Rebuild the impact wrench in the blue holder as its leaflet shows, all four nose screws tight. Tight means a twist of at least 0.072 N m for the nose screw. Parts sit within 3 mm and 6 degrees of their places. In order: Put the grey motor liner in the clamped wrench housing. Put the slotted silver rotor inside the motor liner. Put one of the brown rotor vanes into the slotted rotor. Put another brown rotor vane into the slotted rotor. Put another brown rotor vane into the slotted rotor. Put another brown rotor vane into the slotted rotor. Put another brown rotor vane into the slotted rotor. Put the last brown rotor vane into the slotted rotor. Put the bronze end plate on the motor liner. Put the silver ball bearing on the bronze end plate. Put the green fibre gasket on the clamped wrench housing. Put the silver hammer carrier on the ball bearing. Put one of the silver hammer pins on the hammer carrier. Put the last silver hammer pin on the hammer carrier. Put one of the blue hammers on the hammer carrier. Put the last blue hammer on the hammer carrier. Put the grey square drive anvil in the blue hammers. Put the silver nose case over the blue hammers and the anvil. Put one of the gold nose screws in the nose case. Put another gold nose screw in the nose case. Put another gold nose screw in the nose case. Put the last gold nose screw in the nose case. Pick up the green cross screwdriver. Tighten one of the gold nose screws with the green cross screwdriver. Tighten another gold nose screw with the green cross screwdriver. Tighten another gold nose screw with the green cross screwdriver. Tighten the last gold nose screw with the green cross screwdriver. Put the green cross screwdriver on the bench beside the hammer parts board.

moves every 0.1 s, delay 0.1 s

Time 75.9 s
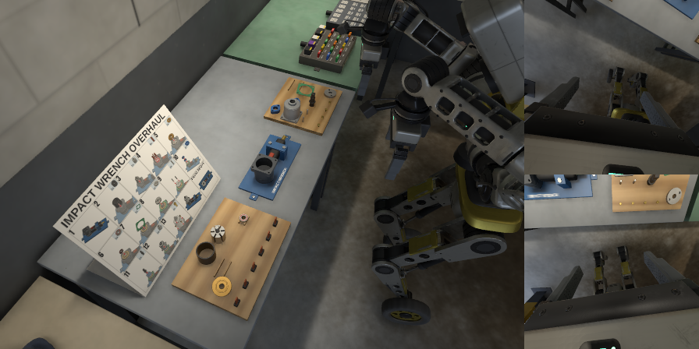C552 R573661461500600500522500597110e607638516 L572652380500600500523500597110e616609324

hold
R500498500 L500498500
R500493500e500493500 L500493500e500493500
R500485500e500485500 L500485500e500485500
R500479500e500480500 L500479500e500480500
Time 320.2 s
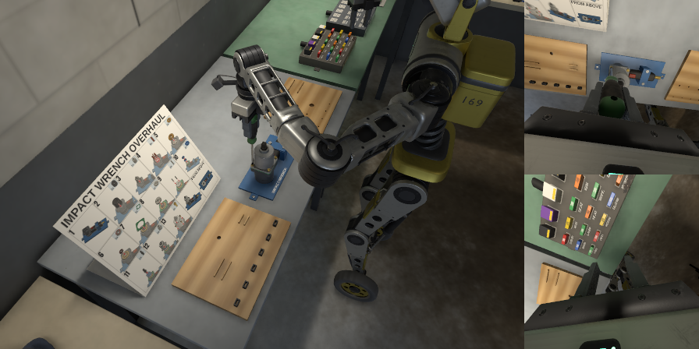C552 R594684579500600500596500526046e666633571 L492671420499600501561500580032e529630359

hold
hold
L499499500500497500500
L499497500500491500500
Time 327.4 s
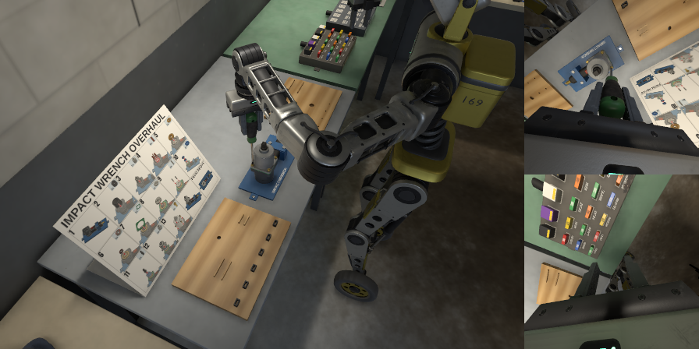C552 R594685579500600500596500526046e666633571 L492671420500600499417500444032e529629360

L500500500500444500500
L500499500500444500500
L500499500500444500500
L500500500500444500500
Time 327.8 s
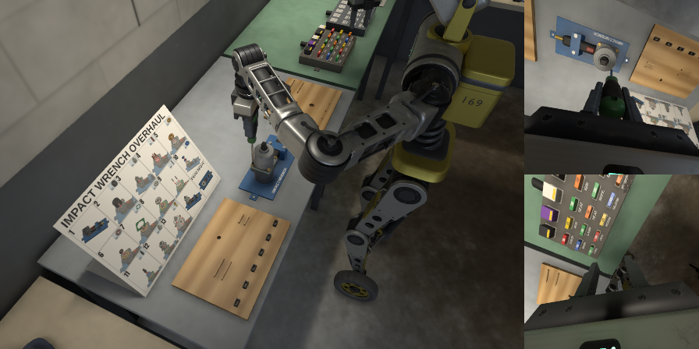C552 R594684579500600500596500526046e666633571 L492671420501600500489500401032e529629360

L500500500500444500500
L500500500500444500500e501498499
L500500500500448500500
L500502501500468500500
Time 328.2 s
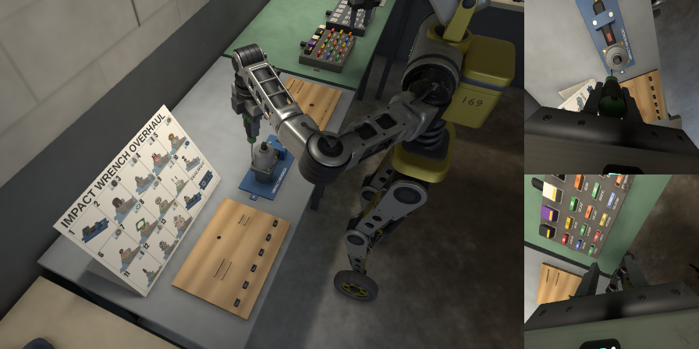C552 R594685579500600500596500526046e666633571 L492671420501600501568500426032e529629359

L500504501500491500500
L500503500500512500500
L500501500500528500500
L500501500500541500500
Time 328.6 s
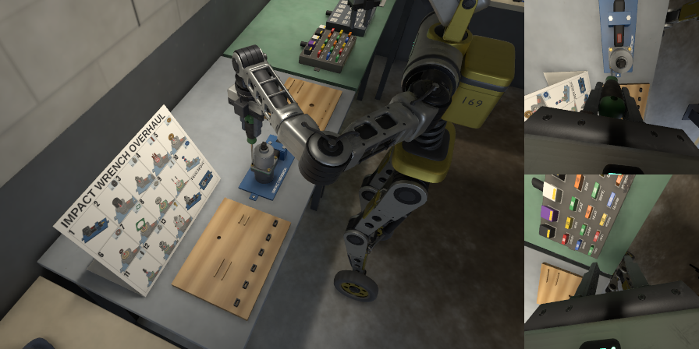C552 R594684579500600500596500526046e666633571 L492671420500600500575500434032e529629359

L500502500500550500500e501498499
L500501500500554500500
L500501500500555499500
L500502500500555499500
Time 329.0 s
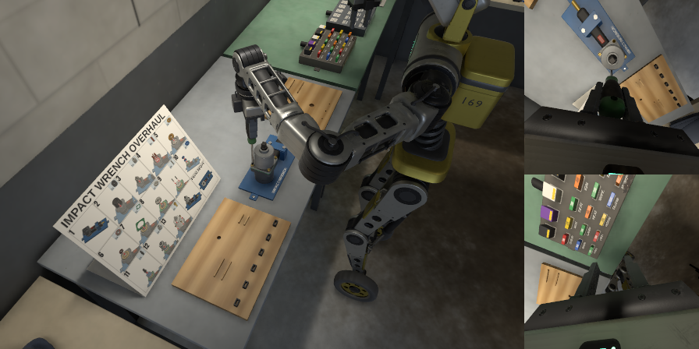C552 R594685579500600500596500526046e666634571 L492671420500600500502500400032e529629360

L500502500500555500500
L500501500500555500500
L500501499500555499500
L500501499500554499500e501497499
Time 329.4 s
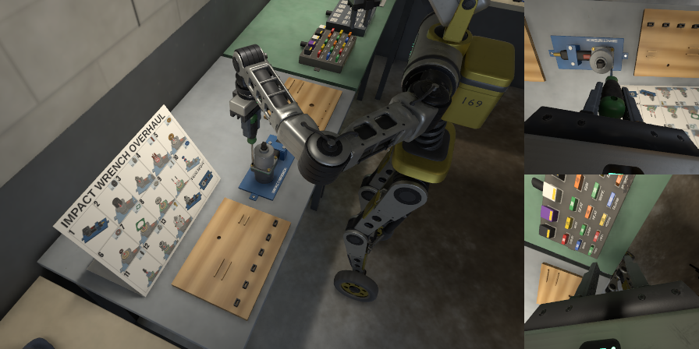C552 R594684579500600500596500526046e666634571 L492671420500600499427499432032e529630360

L500502500500554500500
L500501500500555500500
L500501500500555499500
L500502500500555499500
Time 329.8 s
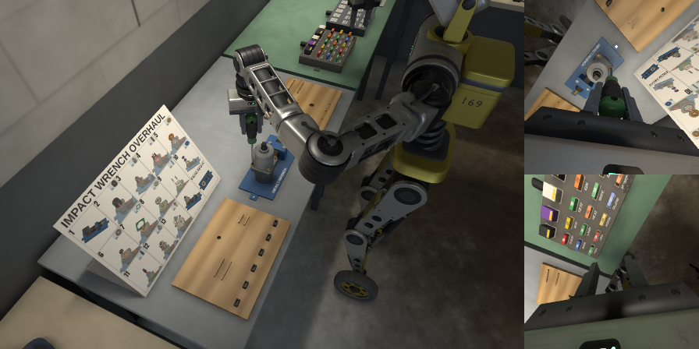C552 R595684579500600500596500526046e666634571 L492672420500600499400500498032e529629360

L500502500500555500500
L500501500500555500500
L500502500500555500500
L500502500500555500500e501497499
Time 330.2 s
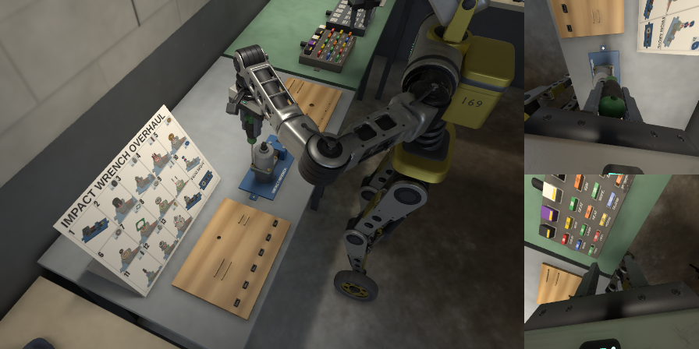C552 R594684579500600500596500526046e666634571 L492672420499600500440500580032e529630359

L500502500500551500500
L500502500500532500500
L500502500500512500500
hold
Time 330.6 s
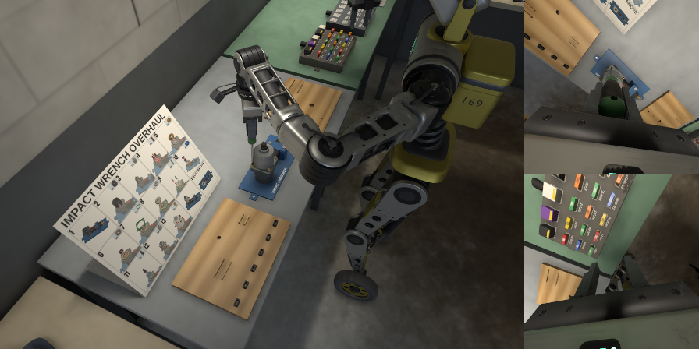C552 R594685579500600500596500526046e666633571 L492672420499600500494500600032e529630359

hold
L500497500500498500500
L499493500500493500500
L499492502500480500500
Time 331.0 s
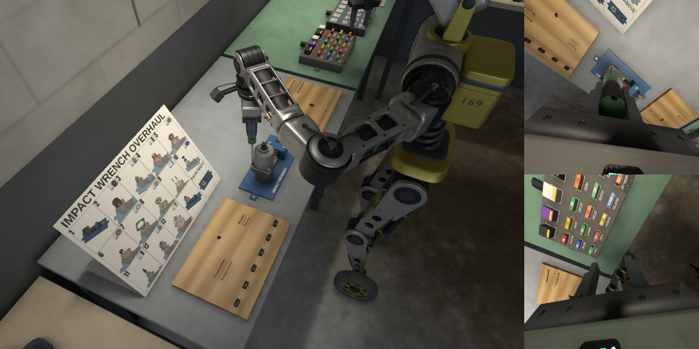C552 R594685579500600500596500526046e666634571 L492671420499600500492500600032e529629359

L499495504500467500500
L498497506500461500500
L497498509500460500500
L498498513500460500500
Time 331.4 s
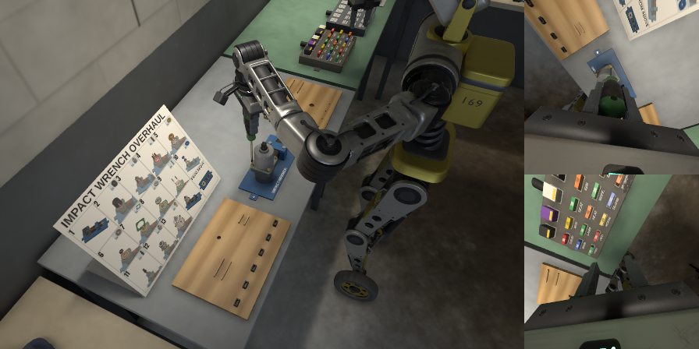C552 R594684579500600500596500526046e666633571 L491669422499600500445500584032e527629362

L500498515500460500500
L504498517500460500500
L508498518500461500500e495494510
L513499516500461501500
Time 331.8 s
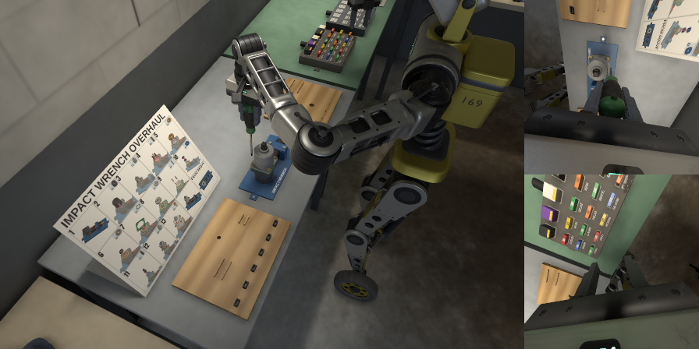C552 R594684579500600500596500526046e666634571 L492668429500600499407500537032e524627367

L517499513500460501500
L520500509500460500500
L521500504500460499500
L521500498501460500500
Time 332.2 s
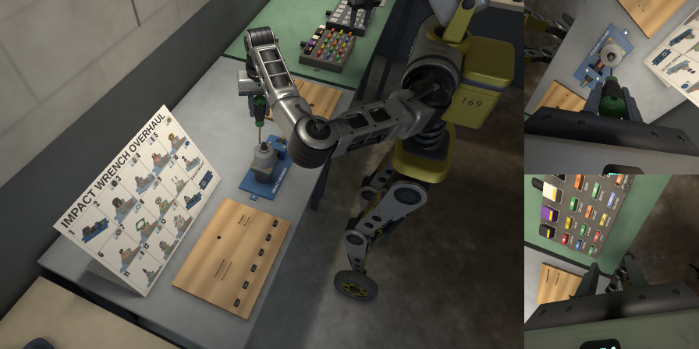C552 R594684579500600500596500526046e666634571 L500668434500600499403499477032e524627368

L519500493500460500500
L516501490500460499500
L512501489500460500500
L508501490500461500500e507496490
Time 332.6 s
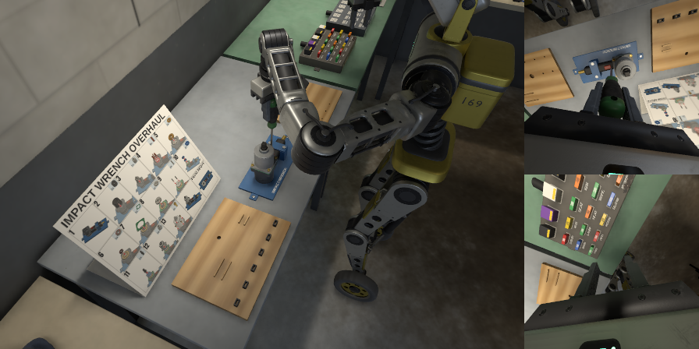C552 R594684579500600500596500526046e666634571 L508669431501600499434500425032e527627362

L505500491500461500500
L503500493500460500500
L502501495500463500500
L501504498500477499500
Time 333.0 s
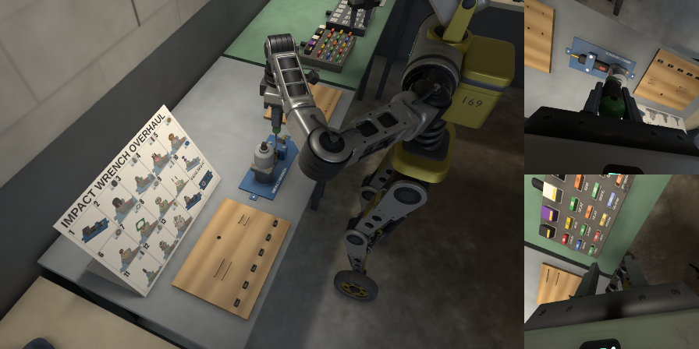C552 R594684579500600500596500526046e666633571 L510669427500600500488500401032e530627359

L500507500500495499500
L500505500500513500500
L500503500500528500500
L500503500500543500500
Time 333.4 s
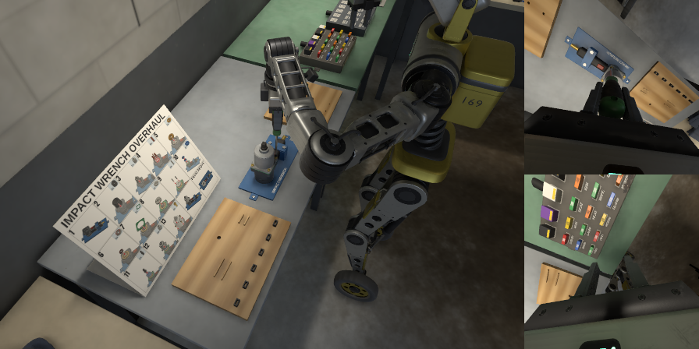C552 R594684579500600500596500526046e666633571 L510670427501600499487500401032e530628359

L500502500500554500500
L500502500500558500500e500501500
L500502500500559500500
L500502500500558500500
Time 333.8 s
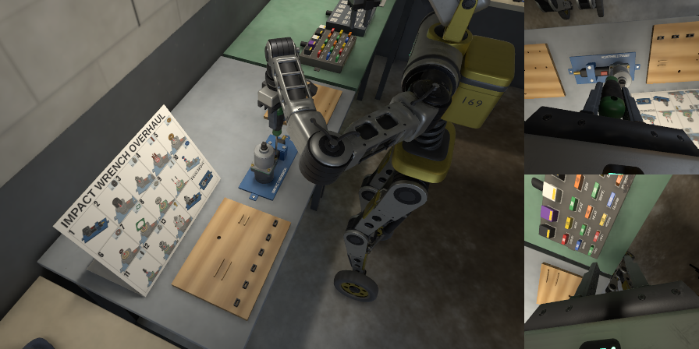C552 R595684579500600500596500526046e666633571 L510671427500600499419499441032e529628359

L499502500500558499500
L499502500500559499500e500498501
L500502500500559500500
L500502500500558500500
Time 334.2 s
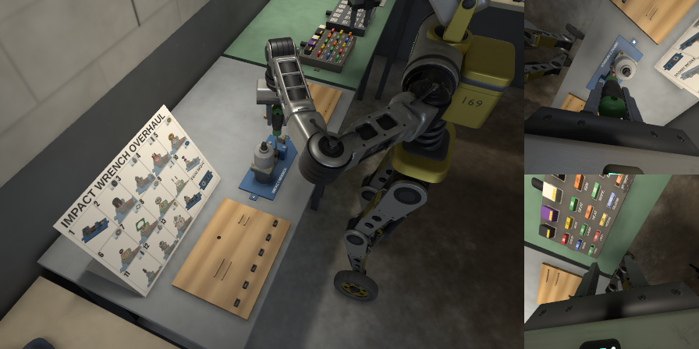C552 R594685579500600500596500526046e666634571 L510671427500600499403500526032e529628359

L500502500500558500500
L500502500500559500500
L500502500500559499500
L499502500500558499500e501500498
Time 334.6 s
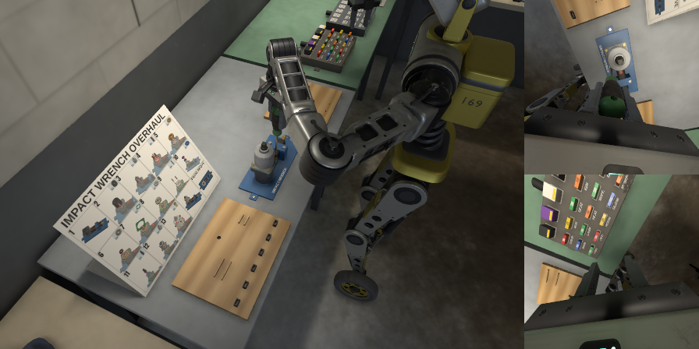C552 R594684579500600500596500526046e666634571 L510671427499600500459500591032e529630359

L500502500500558500500
L500502500500559500500
L500502500500559500500
L500502500500558499500
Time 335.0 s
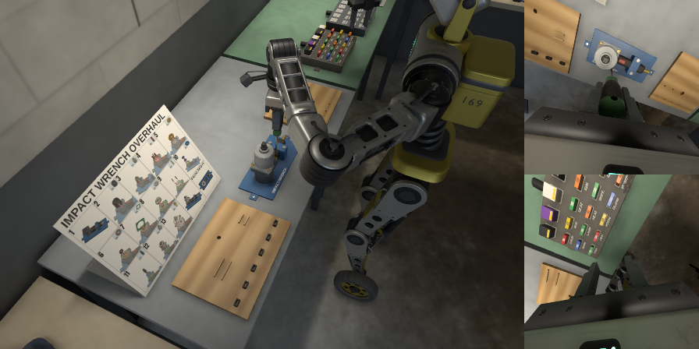C552 R595684579500600500596500526046e666633571 L510671427499600500546500589032e530630359

L500502500500554499500
L500502500500534500500
L500502500500512500500
hold
